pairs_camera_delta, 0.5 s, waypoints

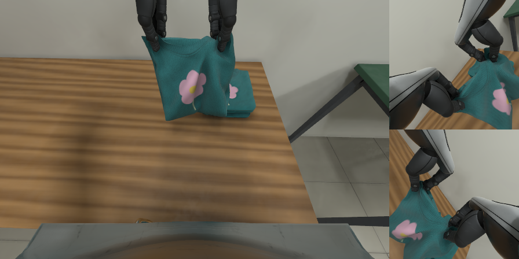R 49 -187 302, 0 53 85, -26 -82 51, 5, tips 16 27 124, 21 46 124, 5 46 125. L -74 -187 301, 0 53 85, -26 82 -51, 2, tips 16 -27 124, 21 -44 123, 4 -45 124. Base. Head 0 58. Camera 465, 0 -53 -85

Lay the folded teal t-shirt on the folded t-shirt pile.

R: position x=+2 y=+0 z=+0 rotation rx=+0.0 ry=-0.1 rz=+0.1 grip=-5 thumb thumb_x=+3 thumb_y=+35 thumb_z=-14 index index_x=-4 index_y=-21 index_z=-12 middle middle_x=+0 middle_y=-11 middle_z=-7 | L: position x=+2 y=+0 z=-1 rotation rx=+0.0 ry=-0.1 rz=+0.1 grip=-2 thumb thumb_x=+3 thumb_y=-35 thumb_z=-14 index index_x=-3 index_y=+19 index_z=-11 middle middle_x=+1 middle_y=+8 middle_z=-5 | base forward=+0 left=+0 turn_left=-8.3
